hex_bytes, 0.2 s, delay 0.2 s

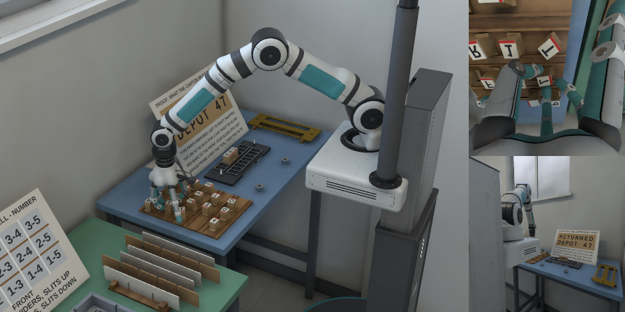R -220 1175 1670, 1 100 -1, -100 0 -8, 31, tips 0 -24 147, 108 -35 133, 14 19 147, -14 19 146, -111 -36 131. Base. Camera 1220, 0 51 86, 100 1 0

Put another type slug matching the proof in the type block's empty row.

800800800800800800DA180084D8038008008007D77C680081F7D17FC80F800811800800800
